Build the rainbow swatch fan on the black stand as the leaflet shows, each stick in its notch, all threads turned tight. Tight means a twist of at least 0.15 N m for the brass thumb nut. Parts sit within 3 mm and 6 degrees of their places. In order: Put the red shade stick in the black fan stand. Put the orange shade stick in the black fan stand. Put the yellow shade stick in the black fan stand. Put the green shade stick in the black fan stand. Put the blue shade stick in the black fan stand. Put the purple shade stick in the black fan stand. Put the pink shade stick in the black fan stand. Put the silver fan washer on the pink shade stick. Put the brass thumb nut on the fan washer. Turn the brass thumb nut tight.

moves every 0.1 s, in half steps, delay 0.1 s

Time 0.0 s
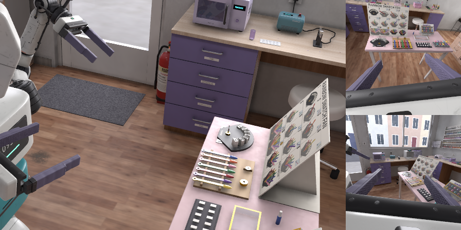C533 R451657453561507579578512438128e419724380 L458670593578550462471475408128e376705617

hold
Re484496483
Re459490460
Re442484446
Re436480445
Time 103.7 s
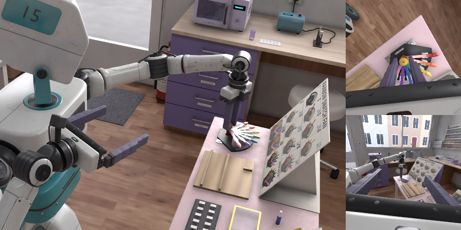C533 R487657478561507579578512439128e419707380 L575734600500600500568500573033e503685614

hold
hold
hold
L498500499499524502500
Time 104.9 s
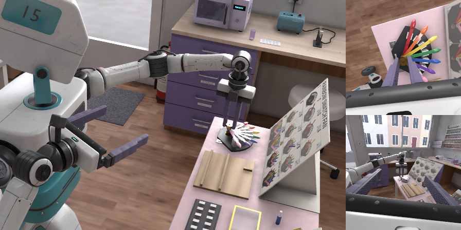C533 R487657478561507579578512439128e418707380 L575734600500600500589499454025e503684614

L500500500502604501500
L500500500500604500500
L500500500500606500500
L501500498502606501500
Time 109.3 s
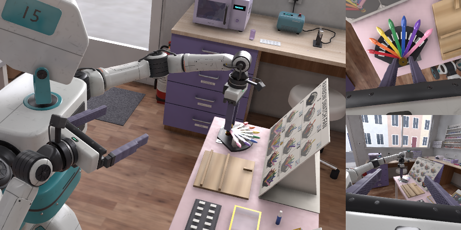C533 R487657478561507579578512439128e419707380 L575734600500600500466499406033e503683614

L500500500500396500500
L500500500500396500500
L500500500502396501500
L500500500502396501500
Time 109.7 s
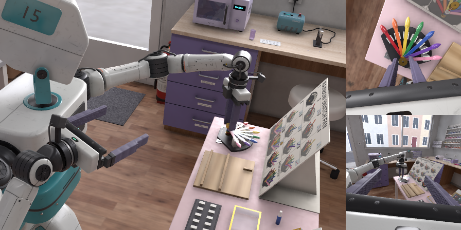C533 R487657478561507579578512439128e419707380 L575734600500600499543499410033e503684614

L500500500500396500500e496498503
L500500500500394500500
L500500500500394500500
L500500500500396500500
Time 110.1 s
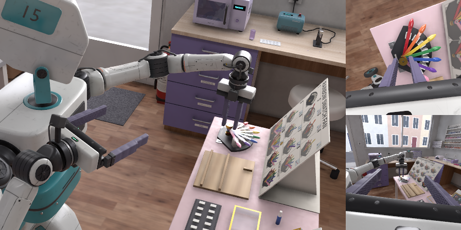C533 R487657478561507579578512439128e418707380 L575734600500600500594500467033e503684614

L499500502500396500500
L500500500500396500500
L500500500500396500500
L500500500500402500500
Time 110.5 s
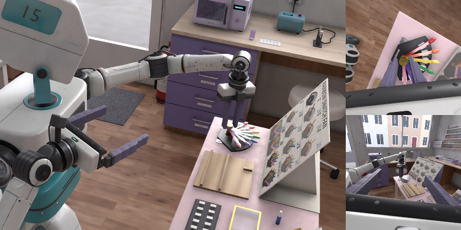C533 R487657478561507579578512439128e418707380 L575734600500600500590500543033e503684614

L500500500500438500500
hold
hold
hold
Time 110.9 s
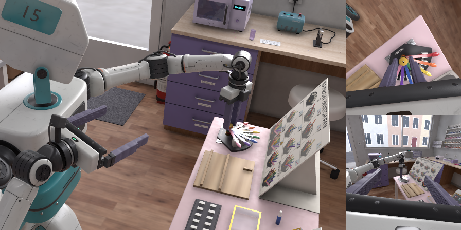C533 R487657478561507579578512439128e418707380 L575734600500600500569500572033e503685614

L500500500500500500467
hold
hold
hold
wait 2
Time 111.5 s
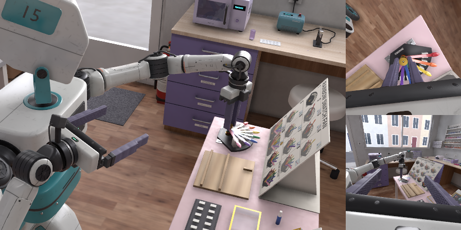C533 R487657478561507579578512439128e418707380 L575734600500600500569500573025e503685614

L498500499500524500500
L498500499500566500500
L498500499500596500500
L500500500500606500500
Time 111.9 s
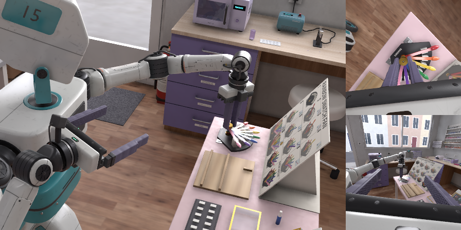C533 R487657478561507579578512439128e418707380 L575734600500600500588500547025e503685614

L500500500500606500500
L500500500500606500500
L500500500502606501500
L500500500502606501500
